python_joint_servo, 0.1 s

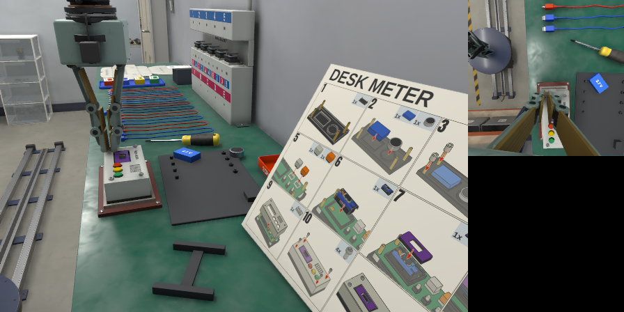R joints -25 36 119 0 25 -106, 626 277 80, 0 0 -100, 76 65 0, 7. Torso joints 146. Base. Camera 1214 -178 346, -48 79 -40, 85 52 1
arm.servo_j([-0.435, 0.625, 2.080, 0.002, 0.434, -1.846])
arm.gripper.move(0.007)
torso.move(0.146)
base.move(0.000, 0.000, 0.000)

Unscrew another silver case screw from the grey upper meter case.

arm.servo_j([-0.434, 0.626, 2.080, 0.004, 0.434, -2.197])
arm.gripper.move(0.005)
